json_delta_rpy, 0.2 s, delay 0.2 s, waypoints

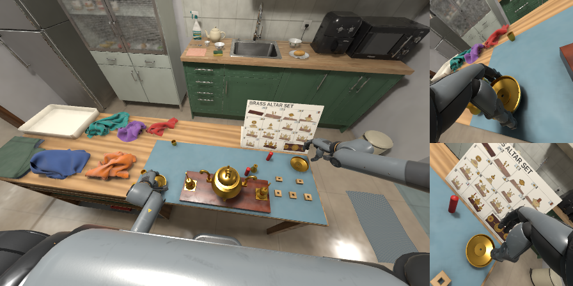R 589 -441 138, 4 1 -100, 97 26 4, 52, tips 17 12 123, 27 81 125, 6 81 125, -13 40 67. L 371 343 42, 4 1 -100, -89 -46 -4, 96, tips 16 10 122, 29 -105 124, 6 -102 124, -17 -98 121. Base. Camera 124 8 772, 60 7 -80, 11 -99 0

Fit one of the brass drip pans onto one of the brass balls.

{"right": {"position": {"x": -0.6, "y": 0.5, "z": 0.1}, "thumb": {"thumb_x": 0.0, "thumb_y": 0.1, "thumb_z": 0.0}, "index": {"index_x": 0.0, "index_y": -0.1, "index_z": 0.0}, "ring": {"ring_x": -0.1, "ring_y": 0.1, "ring_z": -0.5}}, "left": {"position": {"x": 0.4, "y": -9.3, "z": 23.1}, "grip": 0.86, "thumb": {"thumb_x": 1.7, "thumb_y": -26.6, "thumb_z": 4.0}, "index": {"index_x": -0.9, "index_y": 15.9, "index_z": 3.7}, "middle": {"middle_x": 0.0, "middle_y": 11.6, "middle_z": 0.2}, "ring": {"ring_x": -0.2, "ring_y": 0.4, "ring_z": 0.0}}}
